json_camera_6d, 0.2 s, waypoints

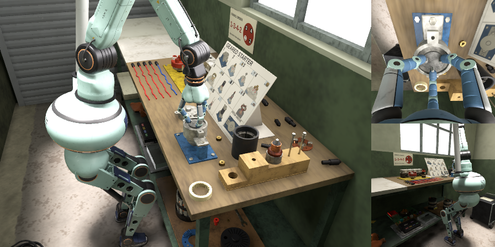R 36 -12 1131, 2 84 54, 98 9 -18, 36, tips 0 -25 146, 22 13 147, -23 13 147. Base. Camera 1509, 0 -84 -55
{"arm": {"position": [0.036, -0.012, 1.131], "rotation": [0.201, -0.530, 0.824, 0.979, 0.092, -0.180], "gripper": 0.036, "thumb": [0.000, -0.025, 0.146], "index": [0.022, 0.013, 0.147], "middle": [-0.023, 0.013, 0.147]}, "base": [0.000, 0.000, 0.000]}

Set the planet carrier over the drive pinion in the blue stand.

{"arm": {"position": [0.036, -0.012, 1.131], "rotation": [0.201, -0.530, 0.824, 0.979, 0.092, -0.180], "gripper": 0.021, "thumb": [0.000, -0.024, 0.146], "index": [0.021, 0.013, 0.147], "middle": [-0.022, 0.013, 0.147]}, "base": [0.000, 0.000, 0.000]}
